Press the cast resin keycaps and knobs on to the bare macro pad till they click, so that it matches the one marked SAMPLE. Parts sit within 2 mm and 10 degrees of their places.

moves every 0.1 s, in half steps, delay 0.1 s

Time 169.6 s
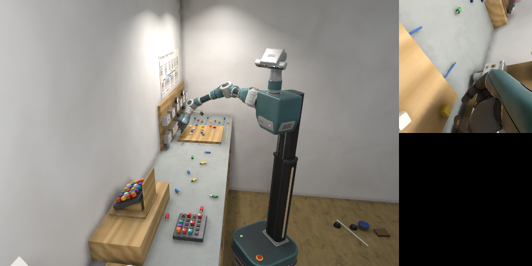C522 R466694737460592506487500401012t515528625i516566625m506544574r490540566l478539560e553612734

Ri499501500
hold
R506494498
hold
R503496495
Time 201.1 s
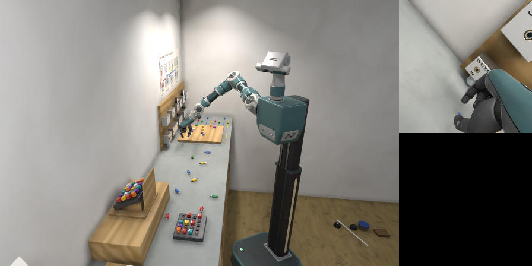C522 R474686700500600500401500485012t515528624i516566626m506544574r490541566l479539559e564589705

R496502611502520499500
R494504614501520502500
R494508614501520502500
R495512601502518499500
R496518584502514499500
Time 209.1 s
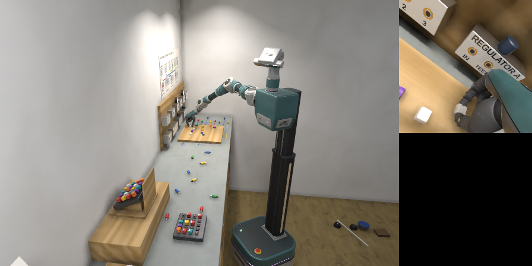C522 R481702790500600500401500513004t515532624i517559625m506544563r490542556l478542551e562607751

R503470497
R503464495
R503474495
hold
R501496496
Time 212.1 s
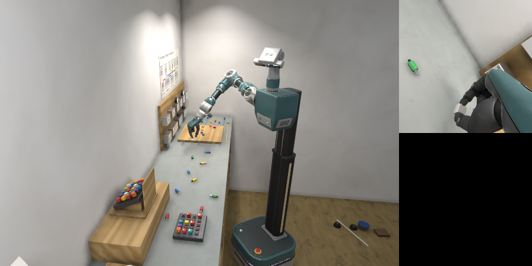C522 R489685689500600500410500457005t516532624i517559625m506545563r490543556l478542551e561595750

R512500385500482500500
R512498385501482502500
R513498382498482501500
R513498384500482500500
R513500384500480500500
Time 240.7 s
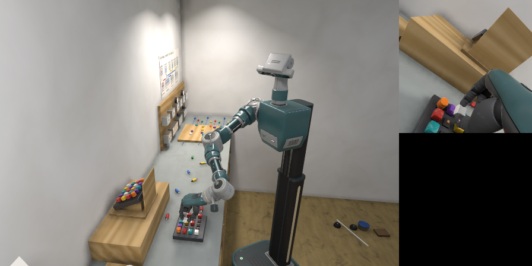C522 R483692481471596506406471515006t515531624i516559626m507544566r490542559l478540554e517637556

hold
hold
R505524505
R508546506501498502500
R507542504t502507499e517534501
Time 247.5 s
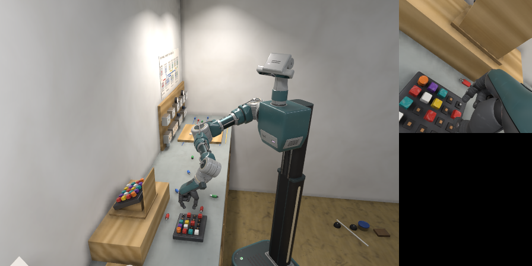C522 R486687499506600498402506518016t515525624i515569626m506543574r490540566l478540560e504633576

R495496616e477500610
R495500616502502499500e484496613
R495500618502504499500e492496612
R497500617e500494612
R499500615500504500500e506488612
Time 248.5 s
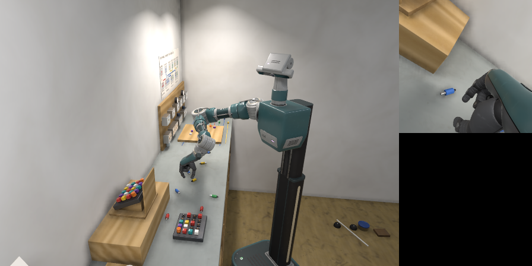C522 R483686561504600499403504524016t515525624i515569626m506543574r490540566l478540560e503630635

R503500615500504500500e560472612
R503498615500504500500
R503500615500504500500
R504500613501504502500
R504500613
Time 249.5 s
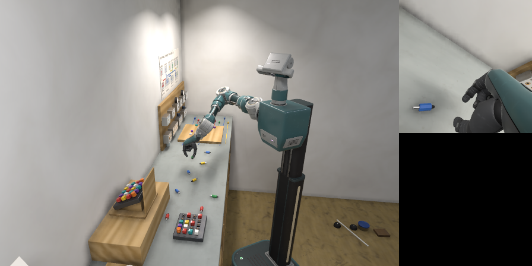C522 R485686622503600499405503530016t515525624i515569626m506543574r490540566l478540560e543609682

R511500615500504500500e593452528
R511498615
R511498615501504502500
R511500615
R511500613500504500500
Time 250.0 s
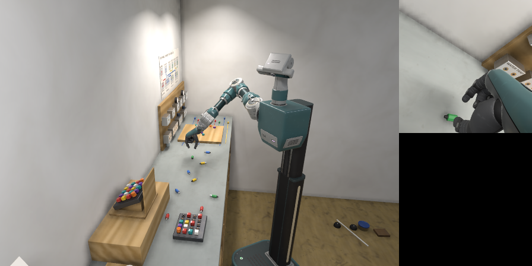C522 R487686653502600499406502533016t515525624i515569626m506543574r490540566l478540560e565596688

R513500613500504500500
R513500615501504502500
R515498614501504502500e526474495
R515498614500504500500e513476494
R515500614500504500500e498472492
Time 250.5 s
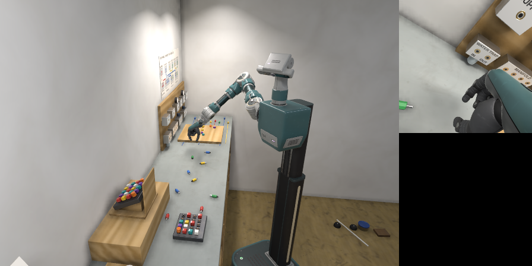C522 R491686683502600499407502536016t515525624i515569626m506543574r490540566l478540560e577587687

R517502614500504500500e474466489
R517502607502504501500e454458484
R515500585502504501500e438460480
R511500563
R508498552501504502500
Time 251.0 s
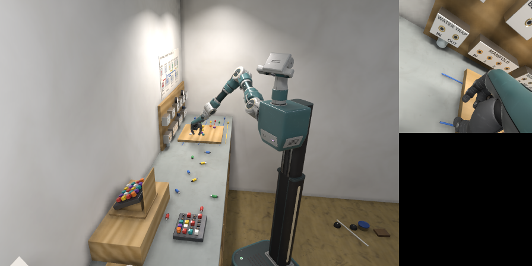C522 R494686710501600499408501539016t515525624i515569626m506543574r490540566l478540560e570577684

R509500547
R513502561
R520504588500502500500
R523508606500504500500
R525514611500506500500
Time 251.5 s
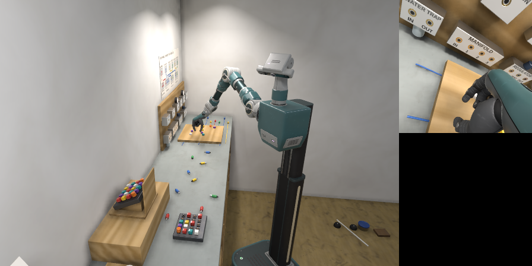C522 R497686729500600500408500540016t515525624i515569626m506543574r490540566l478540560e552574678

R523518604
R520520586502504501500
R514522558
R509520531
R505514511
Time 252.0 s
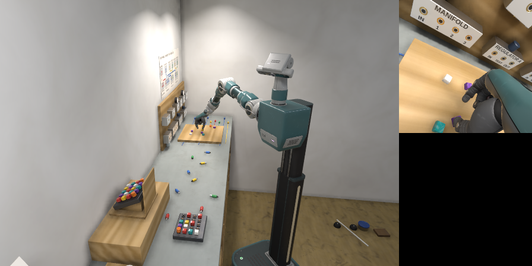C522 R501692751500600499410500543016t515525624i515569626m506543574r490540566l478540560e546592681

hold
hold
R501498498
hold
hold
hold
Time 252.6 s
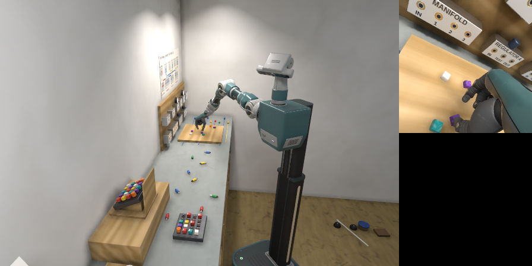C522 R501693752500600500410500543016t515525624i515569626m506543574r490540566l478540560e546596682

hold
R502496493
hold
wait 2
B499499500
B497495500
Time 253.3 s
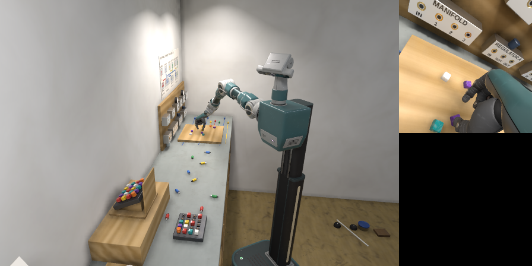C522 R501693752500600500410500543016t515525624i515569626m506543574r490540566l478540560e546595682

B492488500
B487479500
B481471500
B478465500
B476462500
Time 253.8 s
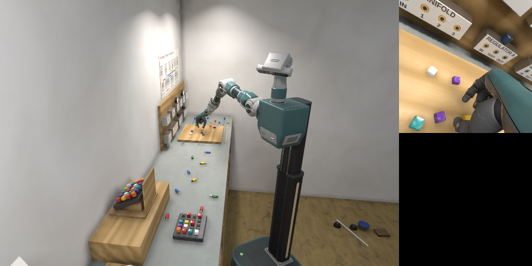C522 R503693763500600500410500543016t515525624i515569626m506543574r490540566l478540560e547596691

B475462500
B476464500
B479468500
B484474500
B489482500
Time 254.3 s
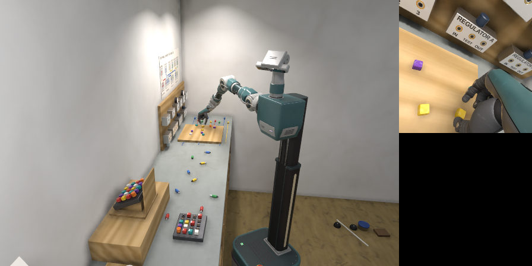C522 R507693785500600500410500543016t515525624i515569626m506543574r490540566l478540560e551595713

B494491500
hold
hold
hold
hold
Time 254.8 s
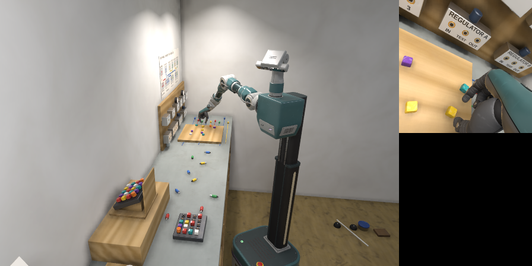C522 R508692789500600500410499543016t515525624i515569626m506543574r490540566l478540560e552594719

hold
hold
hold
hold
R498522494
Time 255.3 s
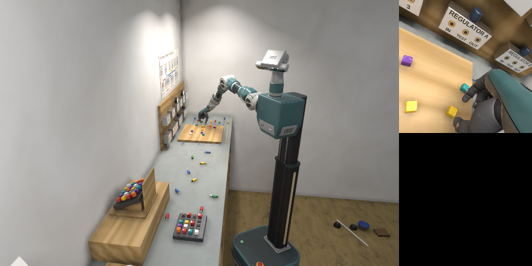C522 R508693789500600500410500543016t515525624i515569626m506543574r490540566l478540560e552595719

R496544495500502500500
R498544494
R501524496
R503512495
R503506495
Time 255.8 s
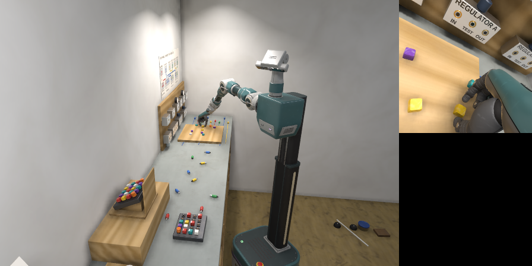C522 R507701789500600500410500544016t515525624i515569626m506543574r490540566l478540560e552601720

hold
R501500498
hold
hold
Rt500502500i500497500
Rt500505500i500495500
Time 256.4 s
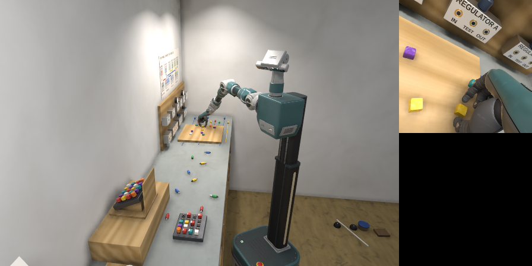C522 R507702789500600500410500544016t515525624i515568625m506543574r490540566l478540560e552603720

Ri500495500
Rt500504500i500494500
Rt500504500i501493499
Ri501492499
Rt500504500i501492499
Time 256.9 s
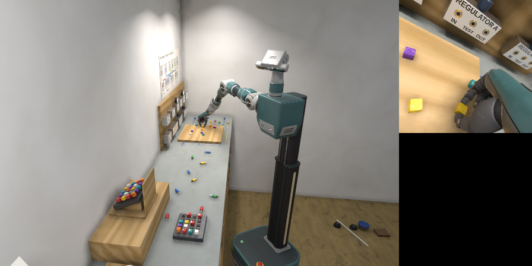C522 R507702789500600500410499544007t515531624i515563626m506543574r490540566l478540560e552603720

Rt500501500i500496499
Rt500508498i501490497m500500498r500500498l500500498
Rt501514495i502485494m500500497r500500497
Rt502517494i503483494m500500497l501500497
Rt502517494i503482493m500500497r500500497
R503500495i503483494m500500497r500500497l501501498
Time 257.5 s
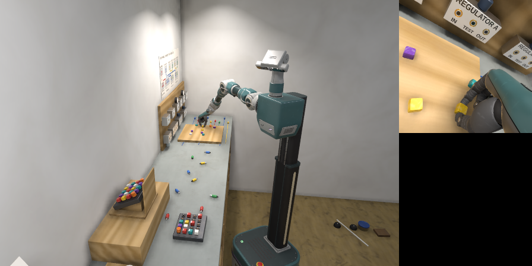C522 R507702789500600500410500544004t515533624i516560625m506544571r490540563l479540558e552603720

Rm500500497r500500497l501500498
Rm500500497r500500497l500500498
hold
Ri503482494m500500497r500501497l500500498
hold
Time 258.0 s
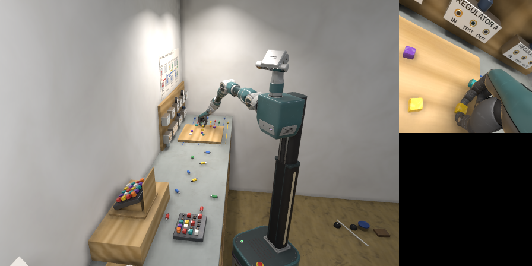C522 R507702789500600500410500544004t515533624i516560625m507544567r490540559l479540554e552603720

R503494495m500500497l500501498
R503486495
R501470498m500501498r499501499
R501462496
R501472498r499501499l500501499
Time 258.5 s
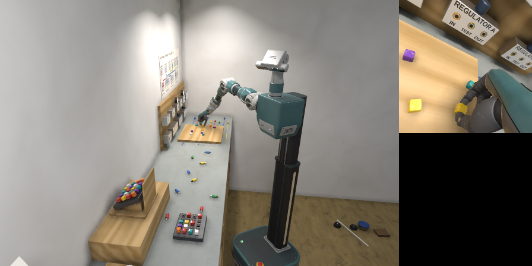C522 R507698789500600500410500544004t515533624i516560626m507545563r490541557l478541552e552600720

R503490495
hold
R501498498
R501494496
R500482484500496500500
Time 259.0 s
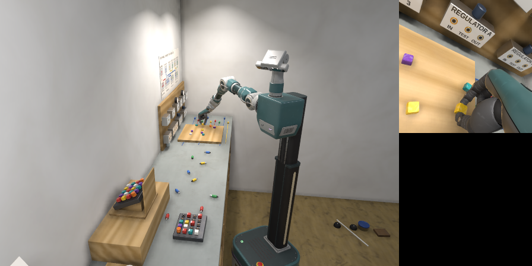C522 R507696789500600500410500544004t515533624i516560626m507545563r490542556l478542551e552597719

R497466468500492500500
R491458438500486500500
R487460410500482500500
R485468392500480500500
R482478384500478500500
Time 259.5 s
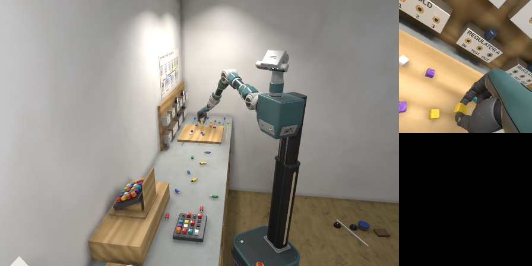C522 R505688775500600500406500534004t515533624i516560626m507545563r490542556l478542551e554584717

R484488382498478501500
R486494383498478501500
R486498383498478501500
R488498381500480500500
R490498380500480500500
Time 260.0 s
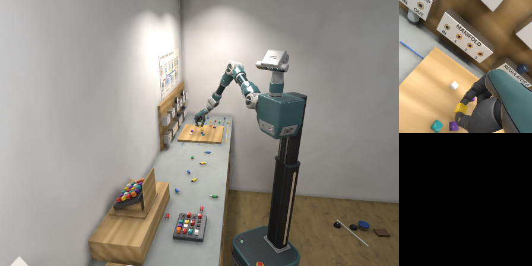C522 R500686745500600500401500515004t515533624i516560626m507545563r490542556l478542551e562571715

R490498382498478501500
R491500384498478501500
R492500388500480500500
R493500386500480500500e543554528
R494500381498480501500e517548518
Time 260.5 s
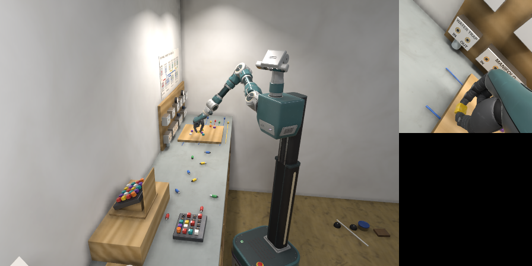C522 R498686716500600501400500497004t515533624i516560626m507545563r490542556l478542551e578577721

R493500379498480501500e499542513
R494500381500480500500t503516495r500501500
R496498381500478500500
R496498383500478500500
R496500383500478500500
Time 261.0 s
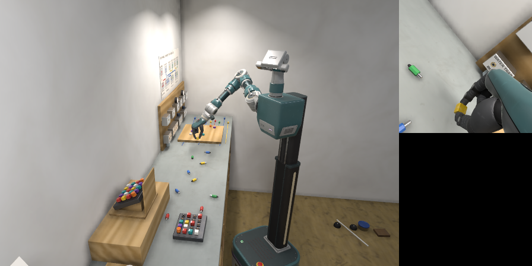C522 R496686685500600500402500479004t516533624i516560626m507545563r490543556l478542551e578589724

R496500383498480501500
R498500382498480501500
R498498382501480502500
R500498382501480502500
R501498384500478500500
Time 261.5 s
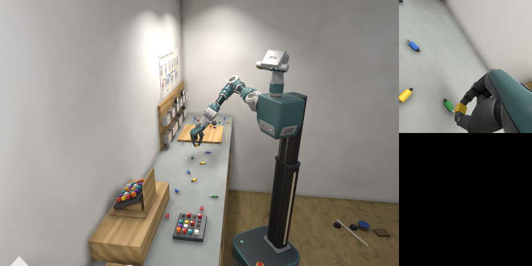C522 R495686655500600500408500461004t516533624i516560626m507545563r490543556l478542551e564599724

R501498384500478500500
R501498384500480500500
R503500383498480501500
R501500384498480501500e419550446
R501498384501478502500
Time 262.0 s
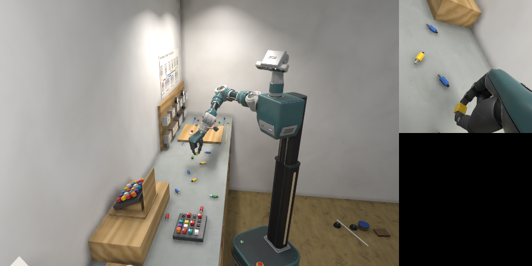C522 R494686624500600500417500444004t516533624i516560626m507545563r490543556l478542551e543614715

R503496383501478502500
R503498385500480500500
R503498385500480500500
R503500385500480500500e436530412
R503500383499480502500e443526406
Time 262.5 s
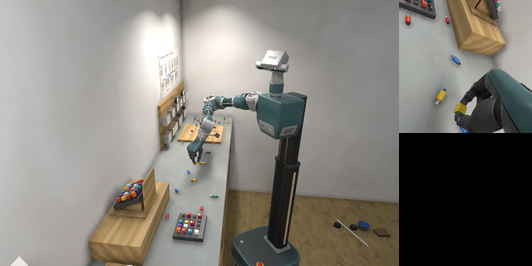C522 R494686594500600500429500430004t516533624i516560626m507545563r490543556l478542551e522626695

R503498383499478502500e448518404
R503498385500478500500
R503498385500480500500
R503498385498480501500
R501498385499480502500
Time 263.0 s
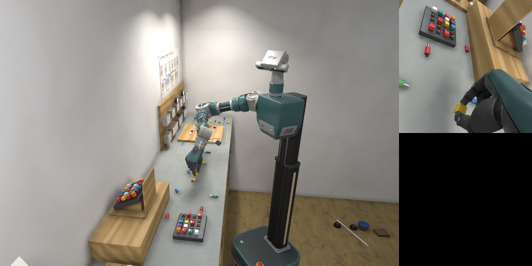C522 R494686563500600500444501417004t516533624i516560626m507545563r490543556l478542551e509631669

R501500385501480502500
R503500383500480500500e486496392
R501498384498478501500
R499500386499478502500
R499504386498480501500
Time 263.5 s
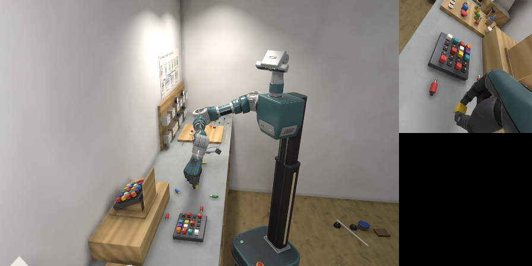C522 R493686533500600500460500408004t516533624i516560626m507545563r490543556l478542551e504632641

R501510384498480501500
R499518386498480501500
R500524402499482502500
R499532423499486502500
R499530452498490501500e530508436
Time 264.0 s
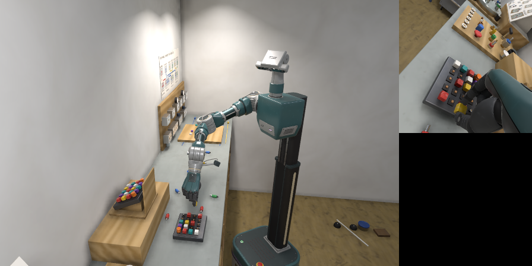C522 R493691505500600500477500403004t516533624i516560626m507545563r490543556l478542551e511633612

R500526477498494501500e516500462
R498514494
hold
hold
hold
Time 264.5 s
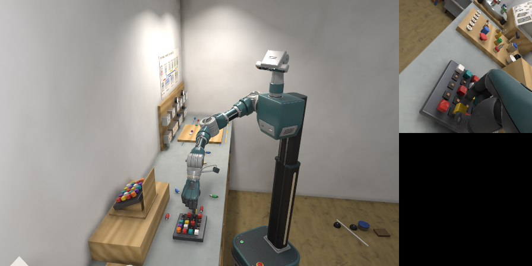C522 R492695500500600500481500402004t516533624i516560626m507545563r490543556l478542551e515634603

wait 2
R503500503
R503500503502498499500
hold
R502498499500500500500
hold
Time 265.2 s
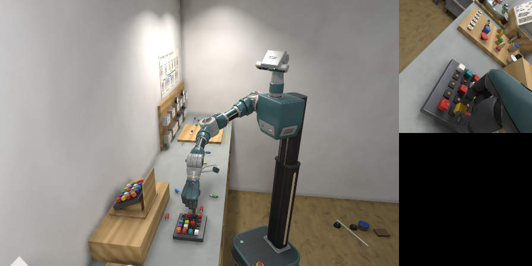C522 R492695500500600500481500402004t516533624i516560626m507545563r490543556l478542551e515634603

R502500501
R504510499500496500500
R503522497500492500500
R503522497500492500500
R504512499t501516495i503482493
R502508501
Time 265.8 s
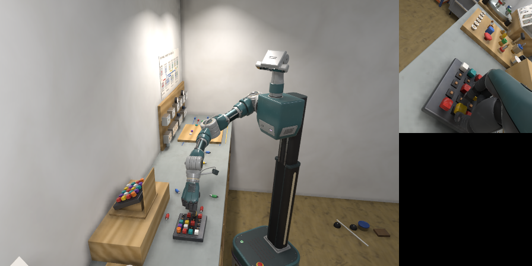C522 R492699500500600500485500401004t516533624i516560626m507545563r490543556l478542551e516636602

R502506501
R502508501
R504508501
R502508501
R502504501
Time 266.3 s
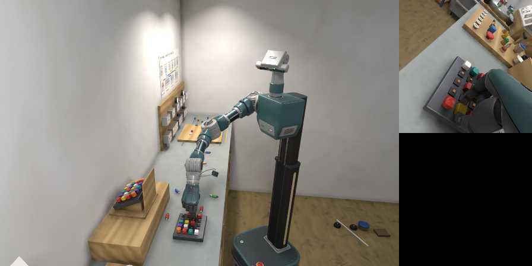C522 R492701500500600500485500401004t515533624i517559626m507545563r490543556l478542551e517637601

R502500501
R504494501
R504492501
hold
Rt503517494i502483493
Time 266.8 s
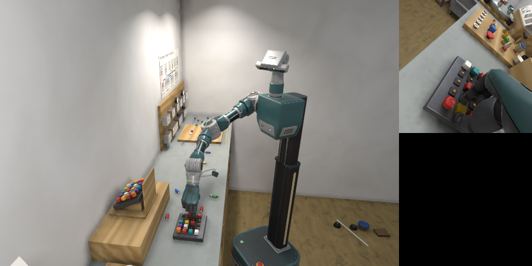C522 R492701500500600500485500401005t515532624i517559626m507545563r490543556l478542551e517637601

hold
Rt502515496i501486495
Rt501506498i501494498
Rt500499500i501500500
R502494501t500499500i501501500
Rt500498500i500501500
Rt500498500i499502500
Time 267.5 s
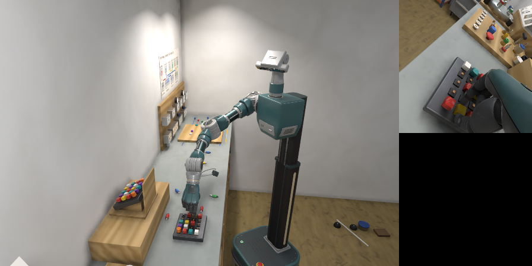C522 R492700500500600500486500401008t515531625i517562626m507545563r490543556l478542551e517637602

Rt500496500i499504500
Rt501498500i500503500
Rt500499500i499502500m500498503r500500503l501498502
Rm500500506r500499504l500499503
Rm500501507r500497505l501498506
